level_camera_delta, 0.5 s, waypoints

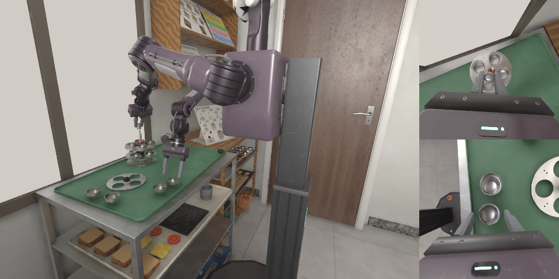R -158 397 862, -14 94 -31, -91 0 41, 68. L -378 237 1132, -29 87 40, 81 0 59, 22. Base. Camera 464, 0 27 96, 100 -1 0

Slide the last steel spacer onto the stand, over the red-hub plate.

R500501500 L496504518500500500491 B500500500
